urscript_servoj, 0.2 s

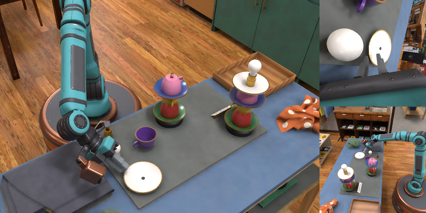R joints 23 11 104 51 58 -4, 793 -157 46, 50 50 -71, 50 50 71, 22. Camera 1503 -449 1022, -63 39 -67, 50 87 3
servoj([0.4091, 0.1895, 1.8125, 0.8931, 1.0104, -0.0774])
rq_move(203)

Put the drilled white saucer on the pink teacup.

servoj([0.3948, 0.2017, 1.8215, 0.9048, 0.9868, -0.0872])
